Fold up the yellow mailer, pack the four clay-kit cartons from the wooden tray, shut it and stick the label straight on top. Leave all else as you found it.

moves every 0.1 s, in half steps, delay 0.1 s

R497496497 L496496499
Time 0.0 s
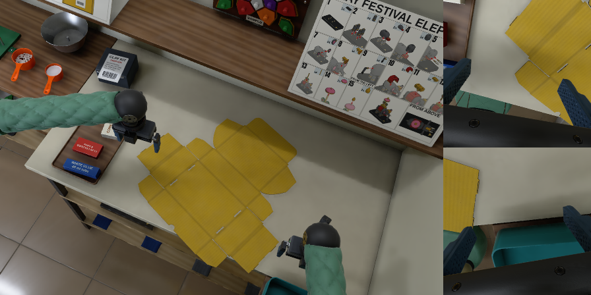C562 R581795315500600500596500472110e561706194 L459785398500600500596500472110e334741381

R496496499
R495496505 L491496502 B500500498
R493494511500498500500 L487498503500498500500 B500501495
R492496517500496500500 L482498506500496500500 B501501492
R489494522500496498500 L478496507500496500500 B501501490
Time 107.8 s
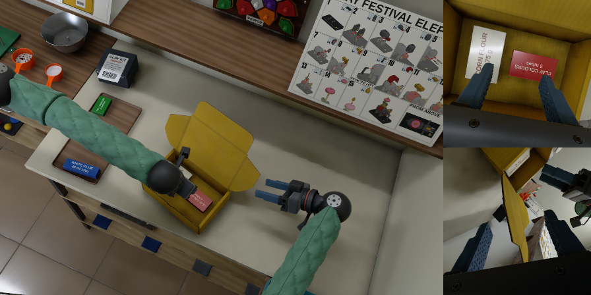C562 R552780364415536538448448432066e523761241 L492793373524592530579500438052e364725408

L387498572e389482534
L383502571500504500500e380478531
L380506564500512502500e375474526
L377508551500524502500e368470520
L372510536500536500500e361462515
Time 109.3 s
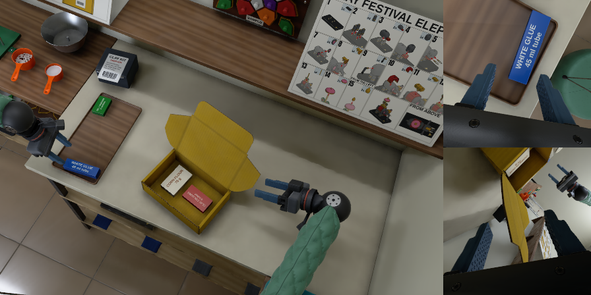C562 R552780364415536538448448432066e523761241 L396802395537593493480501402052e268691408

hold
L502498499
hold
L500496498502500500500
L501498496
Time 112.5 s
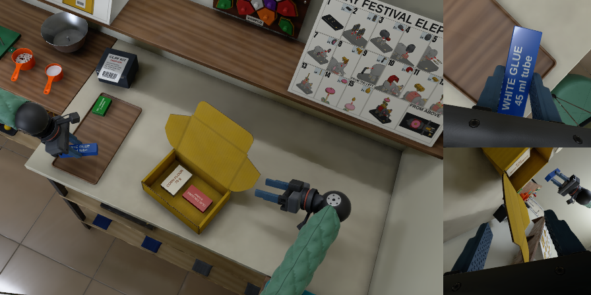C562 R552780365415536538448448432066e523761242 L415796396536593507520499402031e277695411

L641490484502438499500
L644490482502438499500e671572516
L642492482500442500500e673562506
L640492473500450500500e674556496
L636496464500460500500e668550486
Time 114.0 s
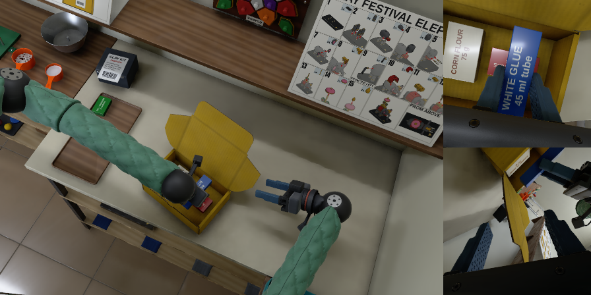C562 R553780364415536538448448432066e523761241 L505796365523593530579500439031e379727402

hold
hold
L503532505
L508562510
L506576510e512532476
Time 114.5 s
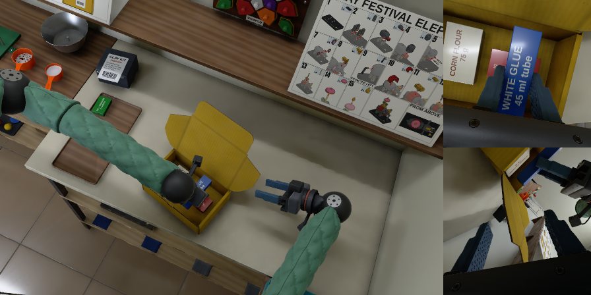C562 R553780364415536538448448432066e523761241 L506803366523593530579500439031e379730400

L503560507e511524480
L498542501e510520484
L496522499
L498506500
L498500500500500500514
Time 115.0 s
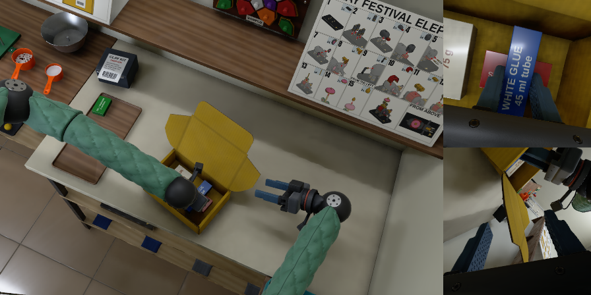C562 R552780364415536538448448432066e523761241 L506813367523593530579500439031e379733398

hold
hold
hold
L498492500
L495470497
L493446494
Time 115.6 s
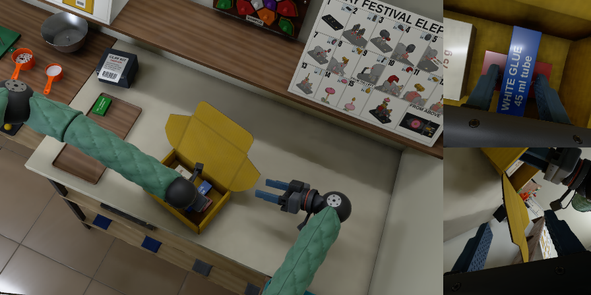C562 R553780364415536538448448432066e523761241 L506813367523593530579500439045e379734398

L489432495e503474515
L480434497500500500520e498470518
L456436512e471470528
L429444531e440474537
L405460554e412476543
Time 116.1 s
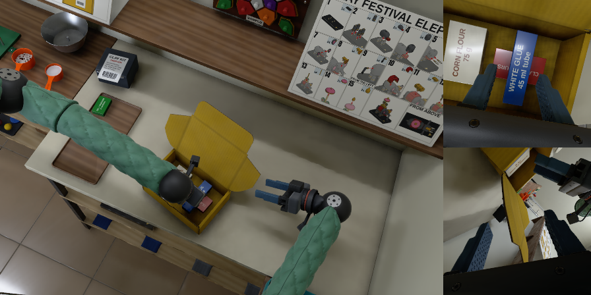C562 R553780364415536538448448432066e523761241 L502798367523592530579500439061e375727403

L389482568e394480541
L378496582e376480539
L378502582e375480532
L377506586500496500500e373480526
L379510587500490500500e379480517
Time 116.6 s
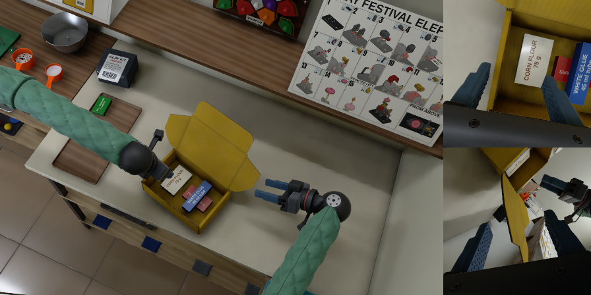C562 R552780364415536538448448432066e523761241 L474793385524592530579500439065e346720414

L383512588500486502500e387482508
L380514593500482502500e387482502
L383516594500480500500e394482498
L383516596500478500500e399480495
L386516592500478500500e408482491
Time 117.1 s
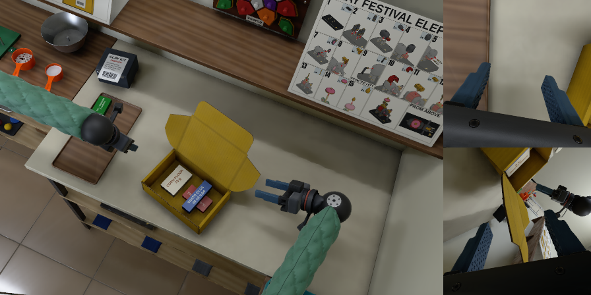C562 R553780364415536538448448432066e523761241 L444797408519593533586500449065e313715416

L383516594500476500500e410476489
L386516592500476500500e419476487
L395514586500478500500e429482485
L431508558e459490490
L472502522
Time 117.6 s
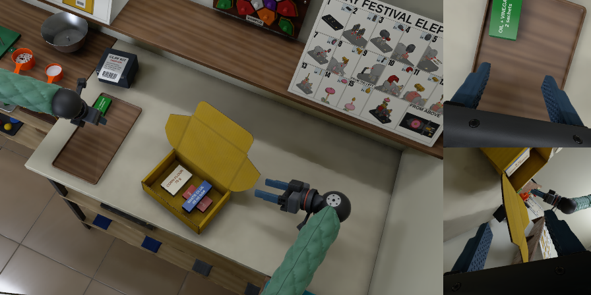C562 R552780364415536538448448432066e523761241 L415802432512593535595500468065e288708412

hold
hold
L501496496502498500500
hold
L505504512
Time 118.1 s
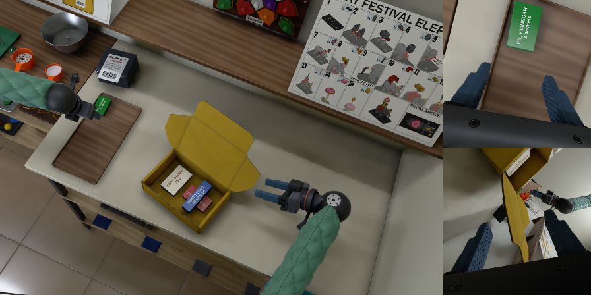C562 R552780365415536538448448432066e523761241 L411803435512593536595500470065e286708412

L515520541
L520534562
L522538565500498500500
L519540560e550520508
L516540545e548518507
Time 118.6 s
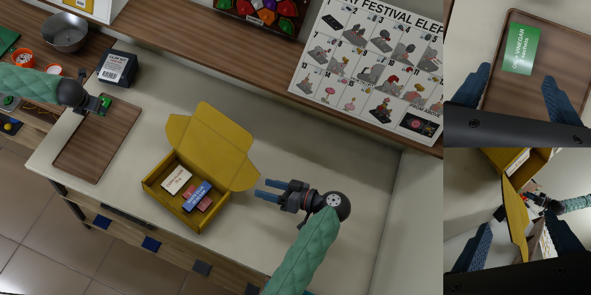C562 R552780365415536538448448432066e523761241 L415810447511593536596500471065e293711413

L509534531
L505526514
L501512504500500500473
L500502500
hold
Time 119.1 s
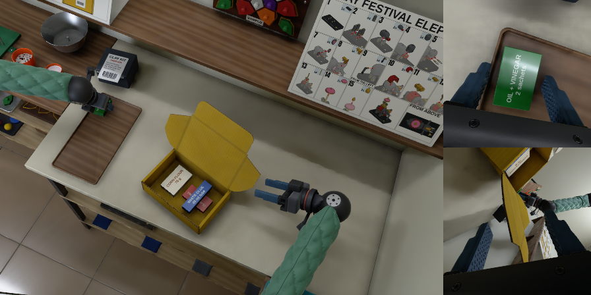C562 R552780364415536538448448432066e523761241 L417817453511593536596500471065e297714413

hold
hold
L500498498500500500494
L499490498
L497476493
L490456471
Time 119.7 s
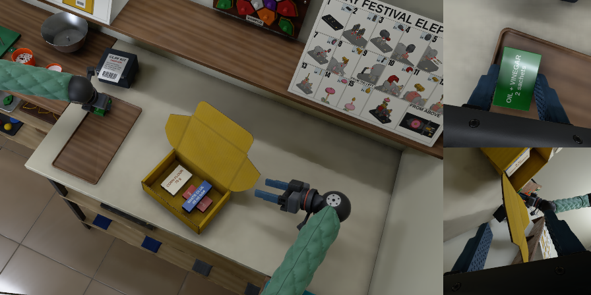C562 R552780364415536538448448432066e523761241 L417816453511593536596500471044e297713413

L479436431
L472430399e464476498
L478436392500502500500
L500448397500506500500
L526460406500508500500
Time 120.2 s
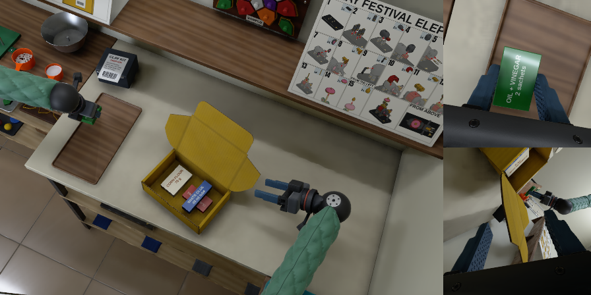C562 R552780364415536538448448432066e523761241 L413802433512593536595500470044e288708412

L561472416500514502500e558516514
L589482426500518502500e588522519
L608484433500520500500e605524518
L614486436500520500500e612526514
L616488435500522500500e617526511
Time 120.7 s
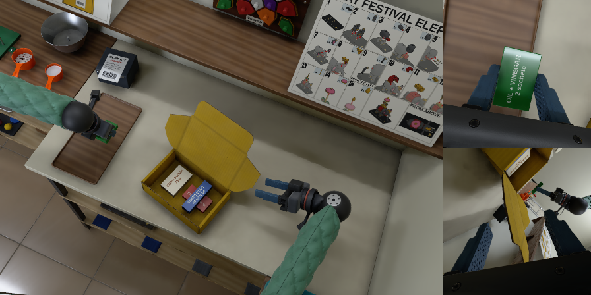C562 R552780365415536538448448432066e523761241 L433796414516593534590500457044e301712415

L620488434500522500500e622526506
L617490437500520498500e623524500
L618490433500518498500e625522494
L610496433500514500500e622524490
L609498429500510500500e625524482
